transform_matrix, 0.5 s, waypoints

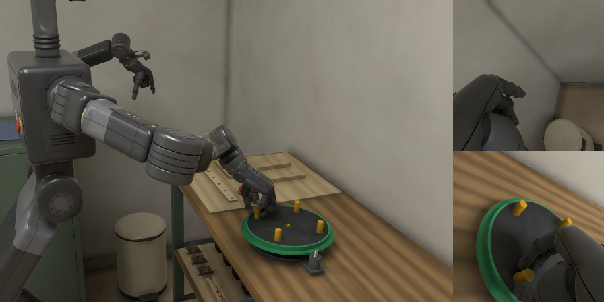R 431 -364 76, 0 0 -100, 83 -55 0, 16, tips 14 31 124, 24 62 125, 7 62 125, -10 42 59, -21 40 54. L 398 435 222, 0 0 -100, -84 -54 0, 72, tips 15 12 123, 16 -106 124, 6 -44 74, -10 -40 66, -21 -39 59. Base. Camera -197 -1320 668, 45 82 -35, 88 -48 3
right matrix: 0.551 0.835 0.002 0.431 0.835 -0.551 0.001 -0.364 0.002 0.001 -1.000 0.076; gripper: 0.016; thumb: 0.014 0.031 0.124; index: 0.024 0.062 0.125; middle: 0.007 0.062 0.125; ring: -0.010 0.042 0.059; little: -0.021 0.040 0.054
left matrix: 0.536 -0.844 0.002 0.398 -0.844 -0.536 0.000 0.435 0.001 -0.001 -1.000 0.222; gripper: 0.072; thumb: 0.015 0.012 0.123; index: 0.016 -0.106 0.124; middle: 0.006 -0.044 0.074; ring: -0.010 -0.040 0.066; little: -0.021 -0.039 0.059
base: 0.000 0.000 0.000

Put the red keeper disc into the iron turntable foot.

right matrix: 0.507 0.862 0.004 0.443 0.862 -0.507 0.001 -0.338 0.003 0.003 -1.000 0.110; gripper: 0.031; thumb: 0.015 0.022 0.124; index: 0.024 0.072 0.125; middle: 0.007 0.072 0.125; ring: -0.010 0.041 0.063; little: -0.021 0.039 0.058
left matrix: 0.536 -0.844 0.001 0.397 -0.844 -0.536 0.000 0.435 0.000 -0.001 -1.000 0.222; thumb: 0.015 0.013 0.123; index: 0.015 -0.106 0.123
